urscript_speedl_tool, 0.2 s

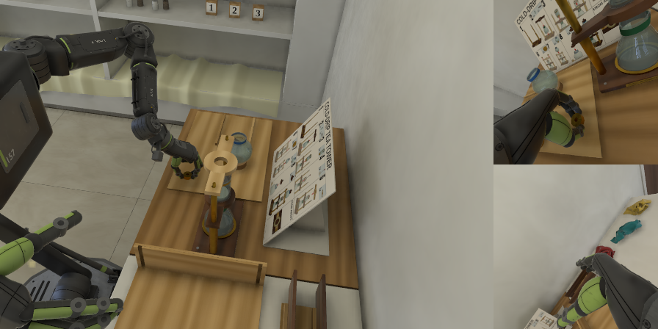R -154 393 246, 73 29 63, 54 33 -78, 96, tips 15 -12 123, 21 106 124, 4 106 125, -13 107 122, -28 104 102. L -135 866 874, -1 100 0, -96 -1 -26, 19, tips 16 -32 123, 24 -65 125, 6 -67 125, -10 -41 57, -22 -41 52. Base. Camera 1699, 5 68 73, 100 -7 0

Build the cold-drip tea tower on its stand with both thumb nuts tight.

speedl(in_tool([0.000, -0.001, -0.001, 0.00, 0.00, 0.00]), a=5) # right
rq_move(0) # right
set_thumb([0.000, 0.000, 0.000]) # right
set_index([0.000, 0.000, 0.000]) # right
set_middle([0.000, 0.000, 0.000]) # right
set_ring([0.000, 0.000, 0.000]) # right
set_little([0.000, 0.000, 0.000]) # right
speedl(in_tool([0.000, -0.001, -0.051, 0.00, 0.00, 0.00]), a=5) # left
rq_move(244) # left
set_thumb([-0.004, -0.005, 0.001]) # left
set_index([-0.001, 0.005, -0.003]) # left
set_middle([0.001, 0.006, 0.000]) # left
set_ring([-0.005, -0.004, -0.007]) # left
set_little([-0.001, -0.004, -0.010]) # left
set_base([0.000, 0.000, 0.00])
